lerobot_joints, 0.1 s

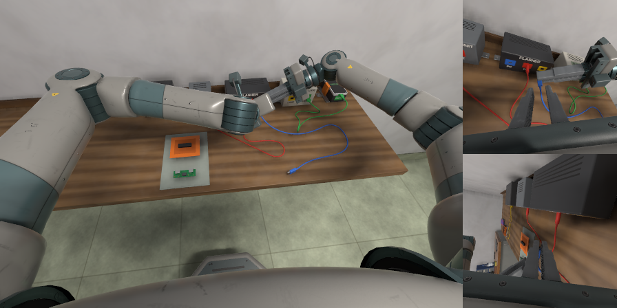R joints 64 47 -68 81 -51 64 16, 667 -163 98, -1 87 -50, 1 -50 -87, 6. L joints 81 9 -95 117 -153 83 126, 608 -142 121, 71 -34 -61, 1 -87 50, 26. Torso joints 700. Base. Camera 128 -9 564, 57 -6 -82, -10 -100 0
{"right_j1.pos": 64.4, "right_j2.pos": 46.7, "right_j3.pos": -67.7, "right_j4.pos": 80.9, "right_j5.pos": -51.3, "right_j6.pos": 64.4, "right_j7.pos": 16.1, "right_grip.pos": 4, "left_j1.pos": 81.4, "left_j2.pos": 9.4, "left_j3.pos": -94.9, "left_j4.pos": 116.9, "left_j5.pos": -152.8, "left_j6.pos": 82.8, "left_j7.pos": 125.8, "left_grip.pos": 21, "t1.pos": 699.5, "forward.pos": 0.0, "left.pos": 0.0, "turn_left.pos": 0.0}

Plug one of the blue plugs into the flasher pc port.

{"right_j1.pos": 64.4, "right_j2.pos": 46.7, "right_j3.pos": -67.7, "right_j4.pos": 80.9, "right_j5.pos": -51.3, "right_j6.pos": 64.4, "right_j7.pos": 16.1, "right_grip.pos": 0, "left_j1.pos": 81.3, "left_j2.pos": 9.4, "left_j3.pos": -95.0, "left_j4.pos": 116.7, "left_j5.pos": -152.9, "left_j6.pos": 82.6, "left_j7.pos": 125.7, "left_grip.pos": 21, "t1.pos": 699.5, "forward.pos": 0.0, "left.pos": 0.0, "turn_left.pos": 0.0}
